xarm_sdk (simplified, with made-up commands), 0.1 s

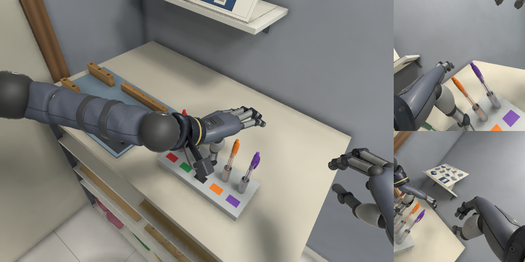R 535 -259 242, 55 49 -68, 50 46 73, 22, tips 15 28 125, 23 66 125, 7 66 126, -10 40 66, -21 39 60. L 577 -63 122, 41 -25 -88, -85 26 -47, 96, tips 15 36 106, 21 -130 107, 4 -131 108, -12 -131 104, -30 -123 86. Base. Camera 214 -182 553, 58 38 -72, 61 -79 8
right.set_servo_cartesian([535.3, -258.9, 241.7, 132.8, 0.3, 132.0])
right.set_gripper_position(196)
right.move_thumb(14.9, 28.4, 124.6)
right.move_index(23.4, 65.5, 125.5)
right.move_middle(6.5, 65.6, 125.6)
right.move_ring(-9.8, 40.0, 66.0)
right.move_little(-21.3, 39.3, 59.5)
left.set_servo_cartesian([577.0, -63.0, 121.6, -152.1, -6.1, -110.4])
left.set_gripper_position(850)
left.move_thumb(15.1, 36.2, 105.8)
left.move_index(20.9, -129.8, 107.3)
left.move_middle(3.8, -130.5, 108.1)
left.move_ring(-12.3, -130.8, 104.2)
left.move_little(-30.1, -123.2, 85.7)
base.move(0.0, 0.0, 0.0)

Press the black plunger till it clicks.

right.set_servo_cartesian([536.1, -258.0, 240.9, 132.9, 0.2, 132.1])
right.set_gripper_position(194)
right.move_thumb(15.0, 28.3, 124.7)
right.move_ring(-10.0, 40.0, 65.8)
right.move_little(-21.0, 39.3, 59.6)
left.set_servo_cartesian([576.8, -64.6, 97.4, -151.9, -6.2, -110.4])
left.move_thumb(14.6, 35.6, 106.4)
left.move_index(20.9, -129.9, 107.3)
left.move_middle(4.3, -130.0, 108.7)
left.move_ring(-12.2, -130.9, 104.6)
left.move_little(-30.5, -124.8, 82.9)
